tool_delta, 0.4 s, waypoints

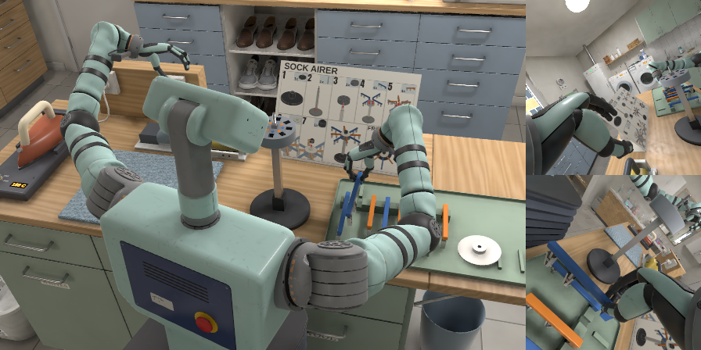R 192 867 1022, 0 100 0, -97 0 26, 6, tips 13 31 104, 19 50 105, 5 49 104. L -283 664 1266, 49 84 -23, -87 43 -25, 48, tips 13 -9 104, 18 -70 105, 3 -70 105. Base. Camera 1879, -4 64 77, 100 7 0

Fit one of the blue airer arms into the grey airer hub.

R533540393500502500494t501519492i499489496m499490496 L500500500500500500501t500500500i500500500m500500500
